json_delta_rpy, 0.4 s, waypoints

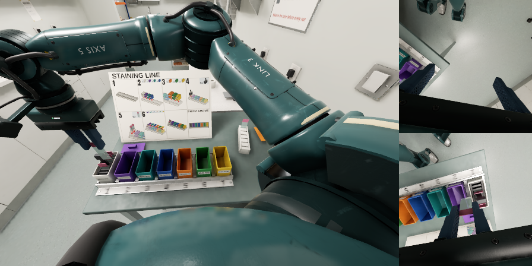R 444 56 200, 0 1 -100, 53 85 0, 25. L 299 250 277, 0 0 -100, 0 100 0, 110. Base. Head -34 45. Camera 97 -46 468, 59 -40 -70, -57 -82 0

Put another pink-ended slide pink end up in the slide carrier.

{"right": {"position": {"x": 13.6, "y": 34.1, "z": -42.5}, "rotation": {"roll": 0.1, "pitch": -0.7, "yaw": 1.3}, "grip": 0.20}, "left": {"position": {"x": 0.1, "y": -0.1, "z": 0.1}, "rotation": {"roll": -0.1, "pitch": 0.0, "yaw": 0.0}}, "base": {"forward": -0.2, "left": 0.2, "turn_left": 0.0}}
